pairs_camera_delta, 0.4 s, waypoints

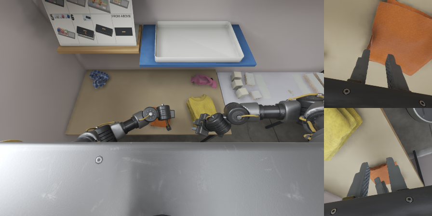R 194 105 735, -26 18 95, -34 90 -26, 30. L 33 49 852, 11 11 99, -99 3 11, 28. Base. Head 0 64. Camera 1617, 0 -44 -90

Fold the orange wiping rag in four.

R: position x=+1 y=+0 z=+0 rotation rx=+0.2 ry=-0.2 rz=-0.8 | L: position x=-23 y=-1 z=-11 rotation rx=-0.5 ry=-0.1 rz=+0.1 | base forward=+0 left=+0 turn_left=+0.0 | head pan=+0.0 tilt=-0.1
